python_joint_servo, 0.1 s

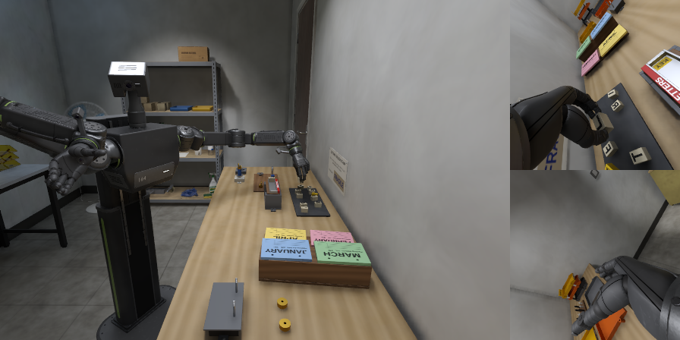R joints 20 128 -9 142 -138 76 35, 436 -428 408, 99 -15 2, -13 -92 -38, 81, tips 13 -10 103, 18 89 104, 3 90 105, -11 90 102, -24 88 86. L joints 60 74 -52 71 105 -66 -61, 543 501 132, 14 12 -98, -68 73 -1, 27, tips 13 -19 104, 20 -58 105, 5 -58 105, -8 -34 52, -18 -34 47. Torso joints 685. Base. Camera 1014 -708 566, -49 82 -29, 86 52 0
right.servo_j([0.353, 2.232, -0.165, 2.478, -2.400, 1.332, 0.611])
right.gripper.move(0.081)
right.move_thumb(0.013, -0.010, 0.103)
right.move_index(0.018, 0.089, 0.104)
right.move_middle(0.003, 0.090, 0.105)
right.move_ring(-0.011, 0.090, 0.102)
right.move_little(-0.024, 0.088, 0.086)
left.servo_j([1.046, 1.285, -0.912, 1.232, 1.838, -1.148, -1.067])
left.gripper.move(0.027)
left.move_thumb(0.013, -0.019, 0.104)
left.move_index(0.020, -0.058, 0.105)
left.move_middle(0.005, -0.058, 0.105)
left.move_ring(-0.008, -0.034, 0.052)
left.move_little(-0.018, -0.034, 0.047)
torso.move(0.685)
base.move(0.000, 0.000, 0.000)

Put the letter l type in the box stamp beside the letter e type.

right.servo_j([0.351, 2.232, -0.164, 2.476, -2.400, 1.332, 0.611])
left.servo_j([0.967, 1.446, -0.931, 1.477, 1.784, -0.953, -0.752])
left.gripper.move(0.011)
left.move_thumb(0.014, -0.030, 0.102)
left.move_index(0.019, -0.052, 0.104)
left.move_middle(0.005, -0.053, 0.104)
left.move_ring(-0.008, -0.034, 0.051)
left.move_little(-0.018, -0.034, 0.045)
